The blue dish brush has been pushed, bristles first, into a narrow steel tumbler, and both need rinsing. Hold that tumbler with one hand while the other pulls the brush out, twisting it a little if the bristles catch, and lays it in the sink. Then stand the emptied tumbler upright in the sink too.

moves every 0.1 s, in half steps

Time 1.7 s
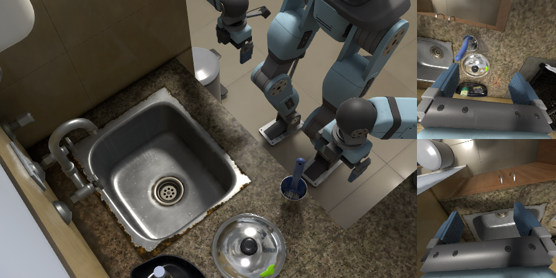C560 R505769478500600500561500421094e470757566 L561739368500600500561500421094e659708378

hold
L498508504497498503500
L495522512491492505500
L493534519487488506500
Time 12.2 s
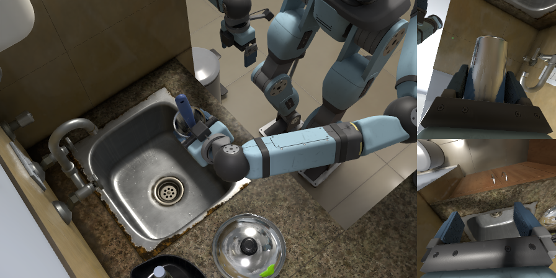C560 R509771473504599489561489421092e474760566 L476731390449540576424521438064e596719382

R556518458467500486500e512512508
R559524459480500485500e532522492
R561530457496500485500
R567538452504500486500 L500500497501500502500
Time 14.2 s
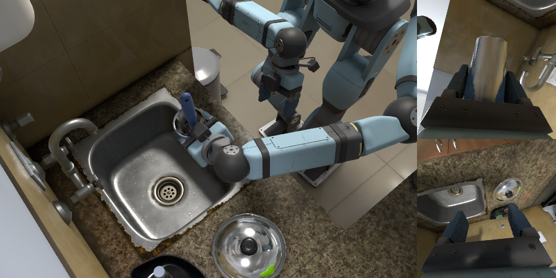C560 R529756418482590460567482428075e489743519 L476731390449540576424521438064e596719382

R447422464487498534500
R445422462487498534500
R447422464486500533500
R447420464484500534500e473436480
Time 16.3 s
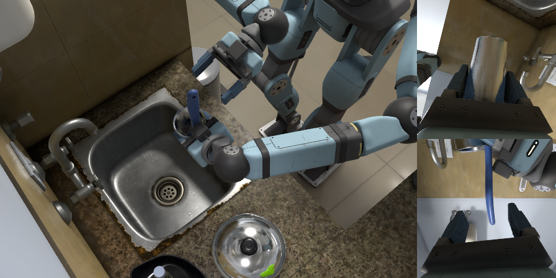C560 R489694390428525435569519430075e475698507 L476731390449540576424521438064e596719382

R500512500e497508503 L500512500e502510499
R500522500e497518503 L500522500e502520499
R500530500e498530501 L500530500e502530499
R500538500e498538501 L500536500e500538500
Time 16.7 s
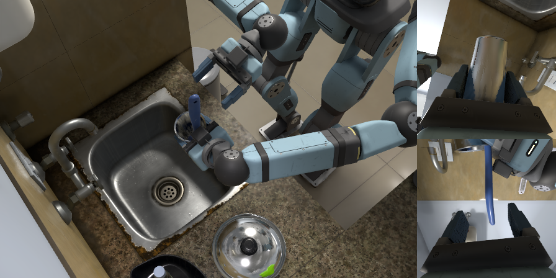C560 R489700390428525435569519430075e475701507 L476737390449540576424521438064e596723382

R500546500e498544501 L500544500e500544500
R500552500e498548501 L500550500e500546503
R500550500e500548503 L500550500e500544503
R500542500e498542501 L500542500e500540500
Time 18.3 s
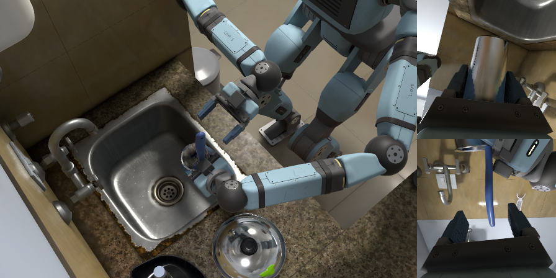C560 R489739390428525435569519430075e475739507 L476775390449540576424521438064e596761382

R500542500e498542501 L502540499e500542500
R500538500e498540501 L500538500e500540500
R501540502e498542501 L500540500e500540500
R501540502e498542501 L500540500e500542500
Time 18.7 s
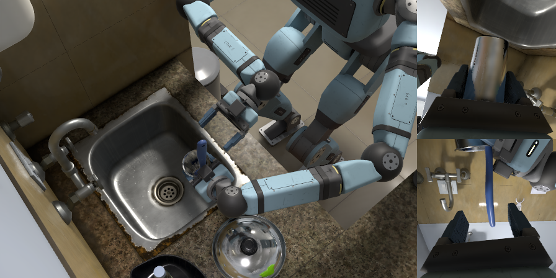C560 R489748390428525435569519430075e475748507 L476784390449540576424521438064e596770382

R500544500e500544500 L500542500e500544500
R500544500e500544500 L500542500e500542500
R500540500e500542500 L500540500e500540500
R500534500e500536500 L500534500e500538500
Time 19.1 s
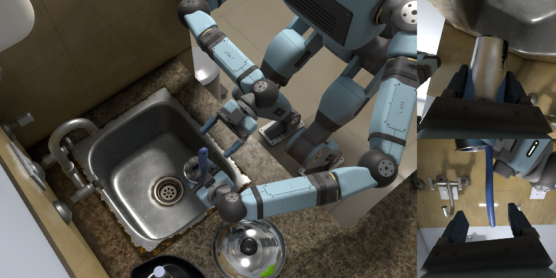C560 R489757390428525435569519430075e475758507 L476794390449540576424521438064e596779382

R500526500e499532498 L500526500e500534497
R500518500 L500518500e502524499
R500510500 L500508500
hold
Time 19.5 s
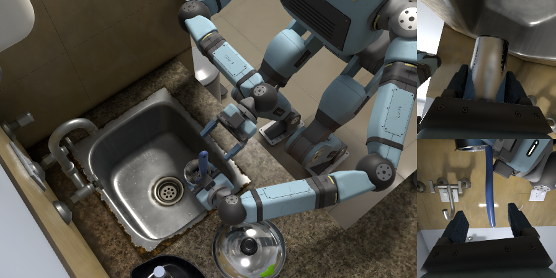C560 R489760390428525435569519430075e475763507 L476797390449539576424521438064e596785382

hold
hold
hold
R499504493499498506500
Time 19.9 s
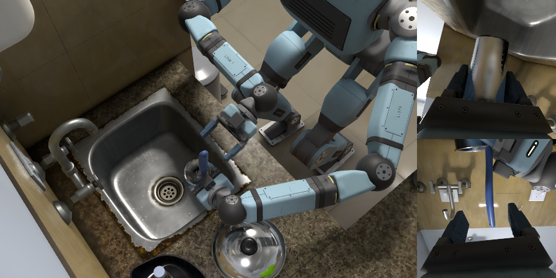C560 R489760390428525435569520430075e475763507 L476797390449540576424521438064e596785382

R494506484499496511500
R484508472497494513500
R474512462497496513500
R472512463499498508500
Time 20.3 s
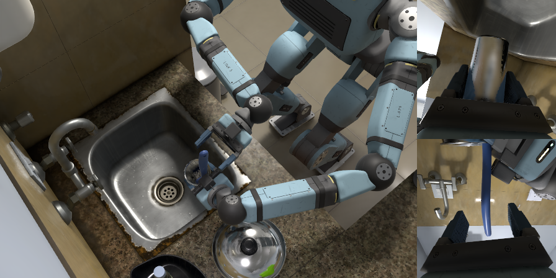C560 R484763383428517433569525432075e477763505 L476797390449540576424521438064e596785382

R477508472501498504500
R482504481
R488502489
R495502494
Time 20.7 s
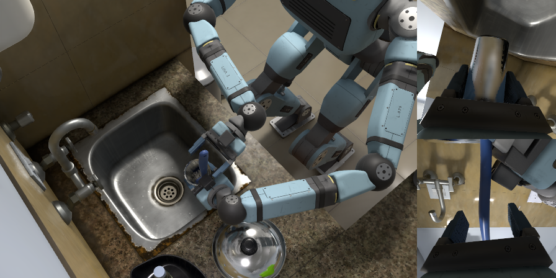C560 R481763379428517433569526433075e479763504 L476797390449540576424521438064e596785382

hold
hold
hold
R501500502500500500460
R501500502500500500460
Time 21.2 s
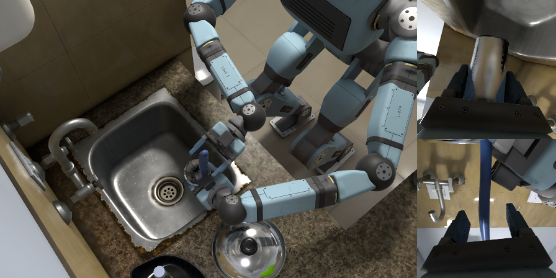C560 R481764379428517432569526433058e479763504 L476797390449540576424521438064e596785382

R500500500500500500460
R500500500500500500460
R500500500500500500471
Re497490500
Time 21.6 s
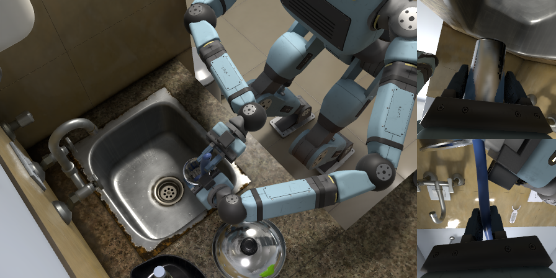C560 R481764379428517433569524432017e479763503 L476797390447538576425520438064e596785382

L505502496497502497500
hold
L505500496
hold
hold
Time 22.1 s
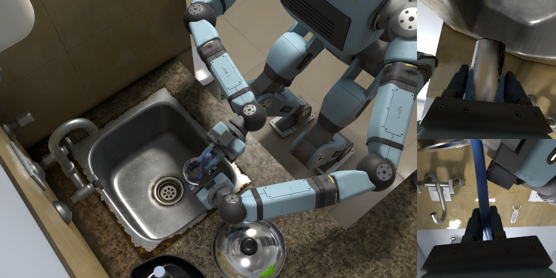C560 R481764379428517433569523432017e479762503 L476797390448539576425520437064e596785382

R496498501504494505500
R497494500500488500500
R497490497497484497500
R499486496496484495500
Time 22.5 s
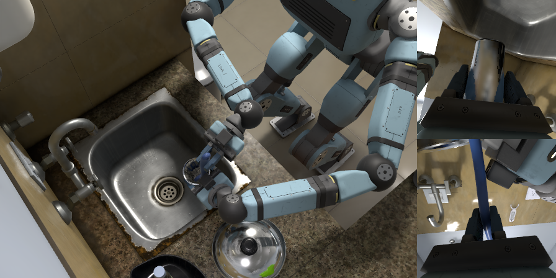C560 R481763378433518428574519436016e477763505 L476796390447540575426521437064e597785381

R500486497495488494500
R502490499493492495500
R503494497495496497500
R502494499497502500500
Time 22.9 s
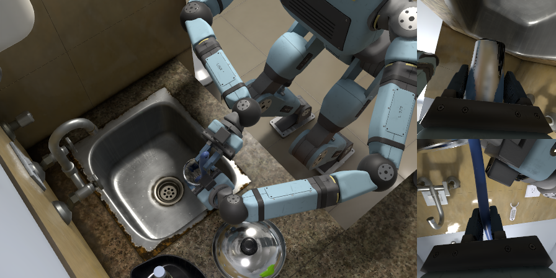C560 R480762378434518427575516436016e476763506 L476796389447540575425521437064e597784381

R502492499498508501500
R500492500497512503500
R500494500498516504500
R500494500499516506500
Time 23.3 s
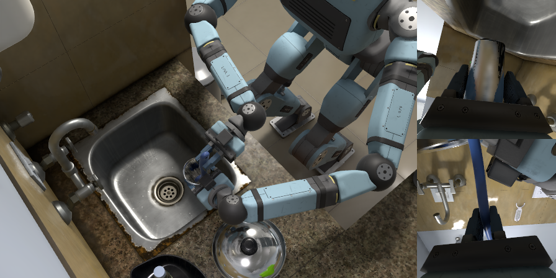C560 R480762378426516434568517428016e480763503 L476796389448539576424520438064e596784381

R500494500499514506500
R498492501500514503500
R500492500500510503500
hold
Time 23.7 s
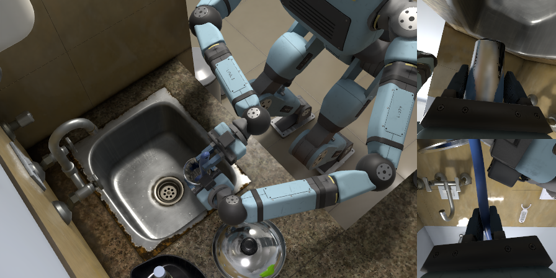C560 R480762379421515440562518423015e483762500 L476796389449539577424520439064e596785382

R500494500500500503500
R500492500498494501500
R500492497499488498500
R502494496500484497500
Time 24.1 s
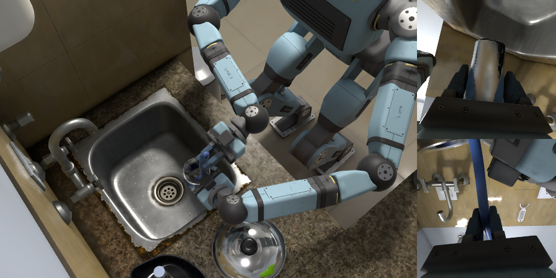C560 R480761378424516437565517426015e482763501 L476796389447539575425521437064e597784381

R503494497500484497500
hold
hold
hold
R502494499498496501500
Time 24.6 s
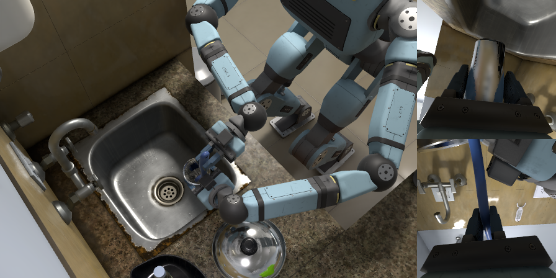C560 R480761378426516434568517428015e480763503 L476796389447539575426521437064e597784381

R500492497498498501500
R500490497500500503500
R500490497500502503500
R500492500500502503500
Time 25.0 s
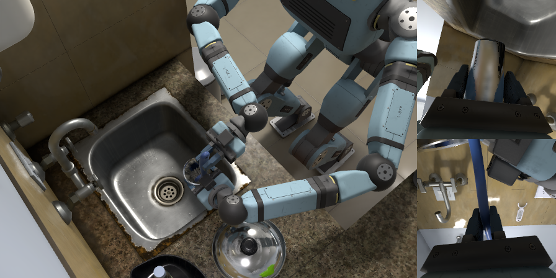C560 R480761378425516436566518427015e481763502 L476795389448539576424521438064e596784381

R500490500500502503500
R499490498500502503500
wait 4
R502490499
hold
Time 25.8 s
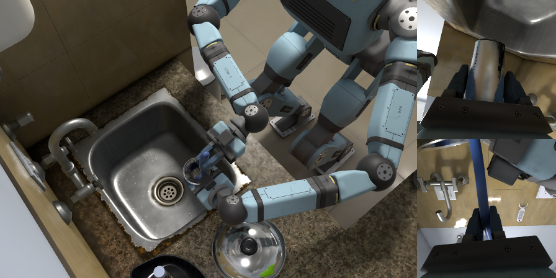C560 R480761378424516437565518426015e482763501 L476795389448539576424520438064e596784381

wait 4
R500490497
hold
hold
hold
R500490500
hold
hold
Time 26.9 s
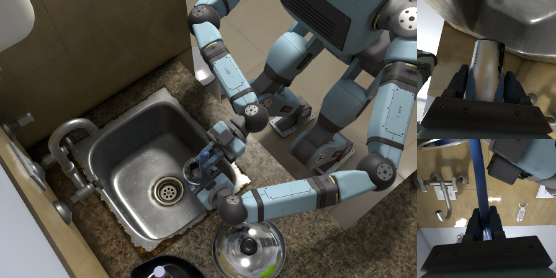C560 R480760378424516437565518426015e482762501 L476795389448539576424520438064e596784381

R500490497
hold
hold
R500488500
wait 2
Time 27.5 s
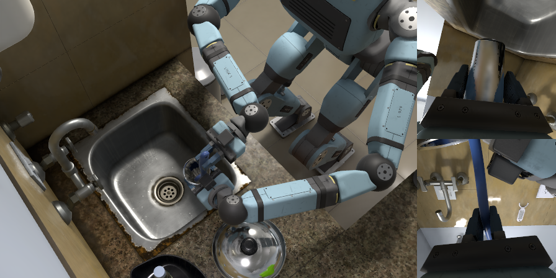C560 R480760378424516437565518426015e482762501 L476795389448538576424520438064e596784381

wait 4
R500488497
hold
hold
R502488499
hold
R500486497
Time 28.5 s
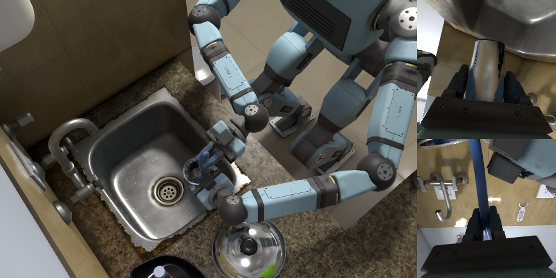C560 R480760378424516437565518426015e482762501 L476795389448538576424520438064e596784381

hold
R502488499
R502488499
hold
hold
R502486499
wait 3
R500486497
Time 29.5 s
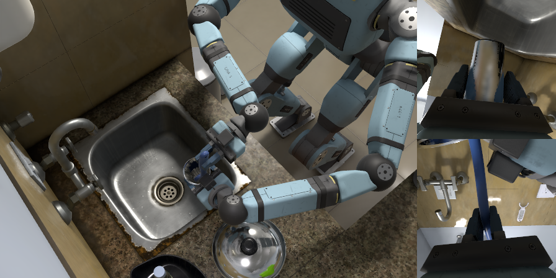C560 R480759378424516437565518426015e482762501 L476795389448538576424520438064e596784381

hold
hold
hold
hold
R502486499
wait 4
R503486497
hold
R502486499
hold
R500486497
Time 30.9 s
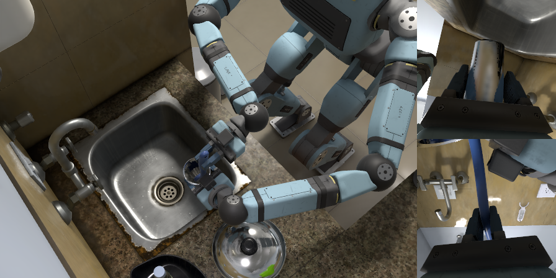C560 R480759378424516437565518426015e483762501 L476794389448538576424520438064e596784381

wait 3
R502486499
hold
R503484497
hold
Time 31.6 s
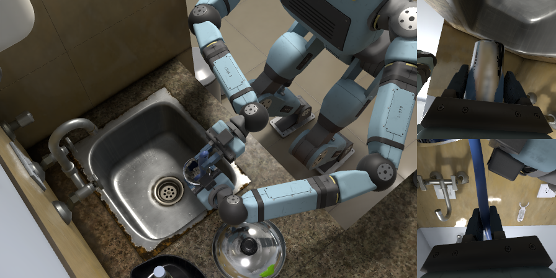C560 R480758377424517437565518426015e483761501 L476794389448538576424520438064e596784381

hold
R502488499
R497500500
R499496498
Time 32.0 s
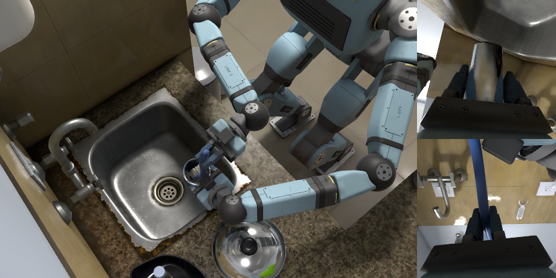C560 R480756377424515437565518426015e483760501 L476797390449540576424520438063e596785382

R499492498
R499492498
hold
R500498500
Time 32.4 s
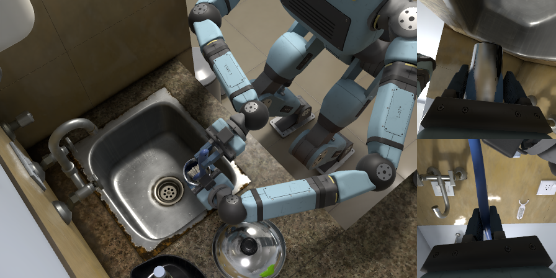C560 R480755377424515437565518426015e483760500 L476797390449540576424520438063e596785382

hold
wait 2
R500470490 L500508503
R497438481 L501516504
R501428479 L502520506
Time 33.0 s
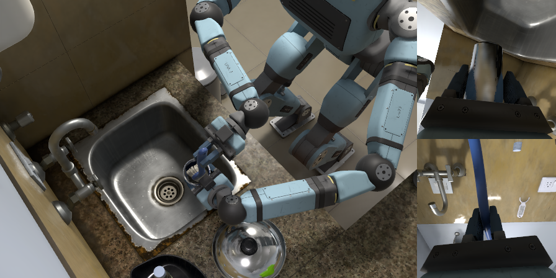C560 R480748375424515437565518426015e485756498 L476799390449540576424520438063e596786382

R495432481 L502518506
R471444493499500498500e502460496 L508510504499498498500
R443464506499502498500 L516500500496496498500
R425500516499506493500 L520496499494494499500
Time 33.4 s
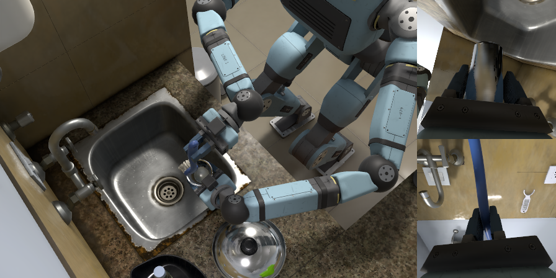C560 R473736373424516437565517426015e486748498 L478801391448541575425520437063e599787382

R419538521498510486500 L524496501494494499500
R427566524499512483500 L529498497494494499500
R436582527500514482500 L532498497493494498500
R441590526500514482500e481542518 L536494499492492499500
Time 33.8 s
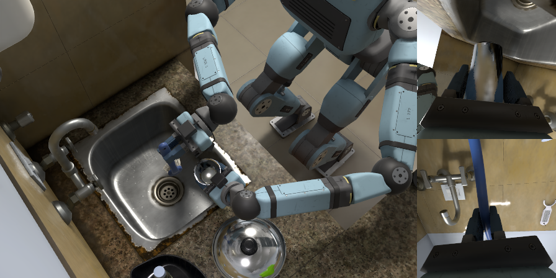C560 R457749378421525444560509420015e481756501 L484800391444545570429517432063e608786379

R441588526499514480500e483536517 L538494499492492499500e553486485
R442588527499514480500e486540517 L540496498492492499500
R442590527501516479500e493540514 L539496497492492499500
R442590527501514479500e493536511 L537496498493492498500
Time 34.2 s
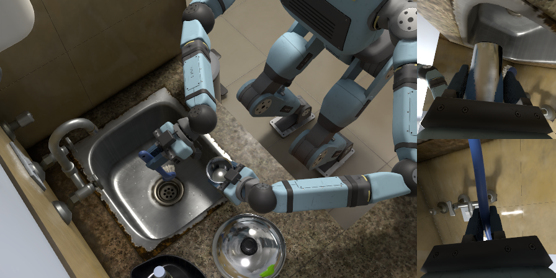C560 R444769384420537453551500414015e478764505 L493800390440550562434513426063e619783376

R442588527500514482500e495534512 L537496498493492498500
R442588527500514482500e499532508 L538498499492494499500
R445588525499516480500e507528505 L540498498492494499500
R451590525498518476500e510522502 L539498497493492498500
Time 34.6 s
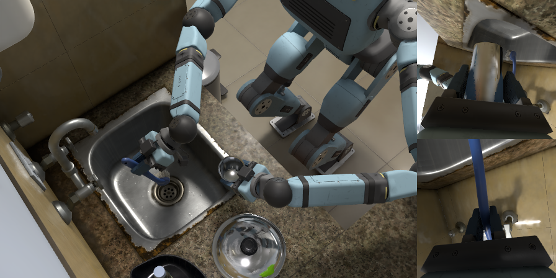C560 R430789390422549462540493409015e478771507 L501799390437555555438508422063e630780375

R461590528498518473500 L540500498493492498500
R473582527500520472500 L540500498494494499500
R491570523500522472500 L540500498494494499500
R511558519499522470500 L540500498492494499500
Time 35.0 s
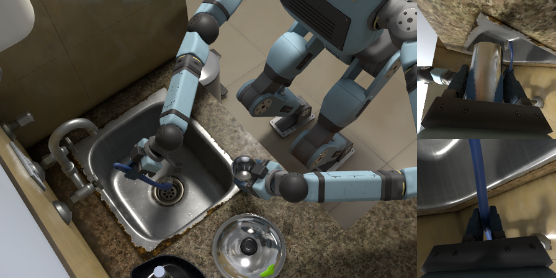C560 R424808395429565473523485404015e482775505 L510799389435558549443505418063e640777374

R522546518500522469500 L538500499493494498500
R530538514500522469500 L538500499494494499500
R536536512499522470500 L540502498494494499500
R537534513499522470500 L540504498494494499500
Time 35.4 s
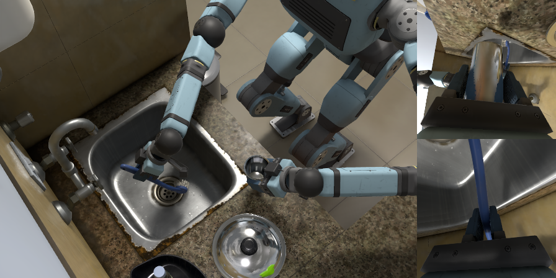C560 R431818399443580483502481402015e486776502 L519799389433561542447501415063e650773375

R537534513500522469500 L537506498494496499500
R537534513500522469500 L534510498494496499500
R537534513499522470500 L533516499496494498500
R537534513499522470500 L524522501496496498500
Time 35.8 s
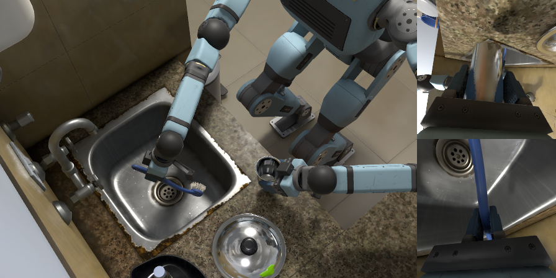C560 R439825402461592491481482403015e489776500 L527802389432563537451498413063e658771377

R536532512499522470500 L516524500497498500500
R537532511499522470500 L510526500
R539534512500522469500 L506524498
R539534512500520469500 L502520499e500500500
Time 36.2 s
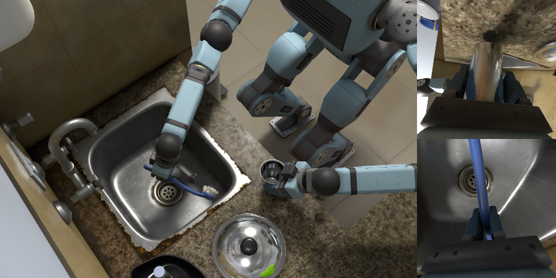C560 R447833404482598495461489409015e491777499 L529807389431563536452497413063e661771378

R537534513499520470500 L500518500e499496498
R528546521499522470500 L500514500
R518558532500520472500 L500510500
R497572544499514480500 L500508500
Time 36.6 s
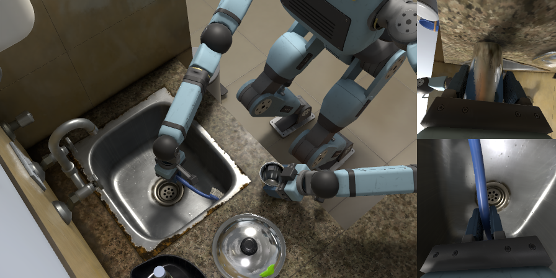C560 R454843409504600496446499416015e491784502 L529811389431563536452497413063e661771378

R475578552500506490500 L500506500
R468574550499502496500
R472566541
R477556529
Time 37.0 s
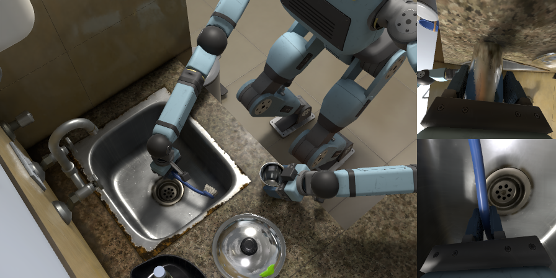C560 R448859420509600495443501418015e487795510 L529811389431563536452497413063e661771378

R481544518
R488530510
R494520505
hold
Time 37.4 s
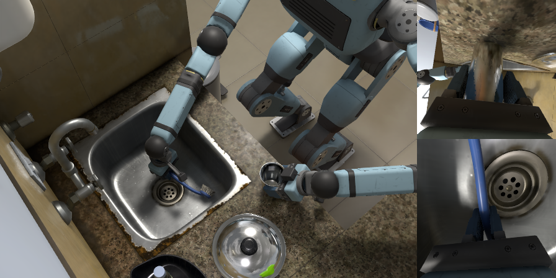C560 R446867422509599495443501418015e487794510 L529811389431563536452496413063e661771378

R497504500
hold
R500502500
hold
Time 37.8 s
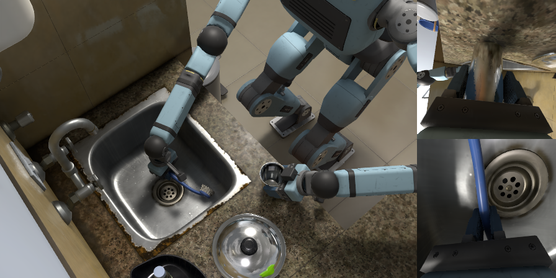C560 R445867422509599495443501418015e487794509 L530811389431563536452496413063e661771378

hold
L500500500500500500500
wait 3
R500502500501500502536 L499502498500500500531
hold
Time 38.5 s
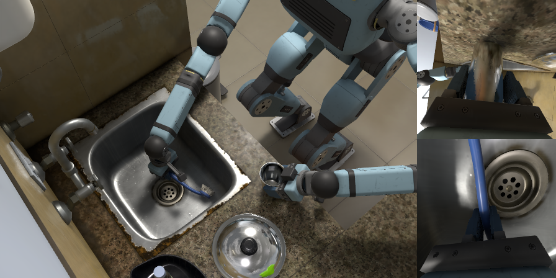C560 R445867422510599495443501418015e487794509 L529811389431563535452496413063e661771378

hold
L500500500
hold
hold
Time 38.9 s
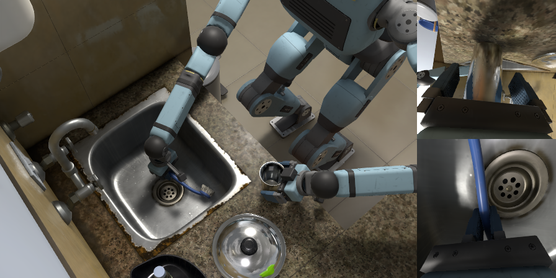C560 R445867422510599495443501418019e487794509 L529811389431563535452496413094e661771378

hold
hold
hold
hold
hold
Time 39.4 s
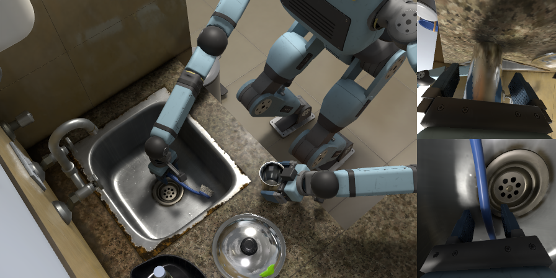C560 R445867422509599495443501418051e487794509 L529811389431563535452496413094e661771378

R506488492 L500502500499500496500
R516472484 L500502500496500493500
R523454478 L501500502495500491500
R525442474501498502500 L501498502494500487500
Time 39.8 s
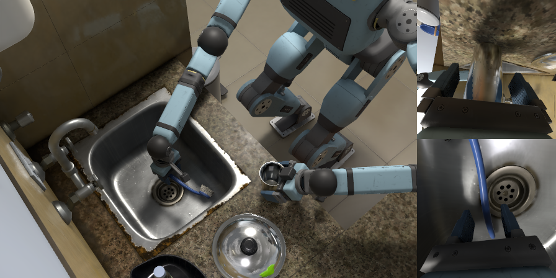C560 R449860419509600495443501418051e488795510 L530811389435568534451497413094e660771377

R517426480508494504500 L500498500493498485500
R502414493515488506500 L498498501492498484500
R482416513521482506500 L498498504493500482500
R465430529525480508500 L497496503493500482500
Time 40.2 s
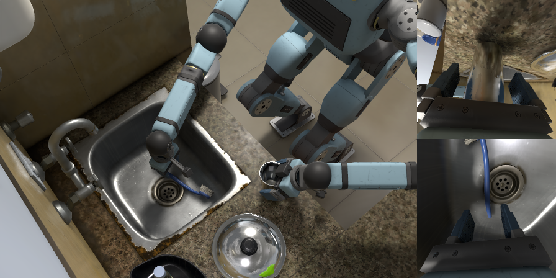C560 R448842419504600508452509413051e487788507 L529810389444578529452498412094e656770376

R454440538526478510500 L496498501490500482500
R449442539526478510500 L495498504490500482500
R451444538523478509500 L495498504493500482500
R455446537523480509500 L495498504494500484500
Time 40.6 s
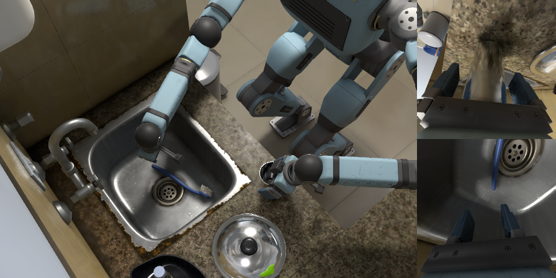C560 R437829427493596526466523409051e483780506 L528810390455586524452499412094e650769374

R460454533522484508500 L495500504494500487500
R466462525518486506500 L496500501494500489500
R477472519512490505500 L496500501495500491500
R485482513508492504500 L497500503496500493500
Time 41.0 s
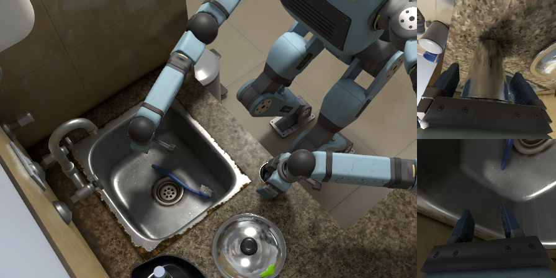C560 R430821433486592536474532409051e480775506 L527810390462590520452500412094e645769373

R491492508
hold
hold
hold
L500500500500500500460
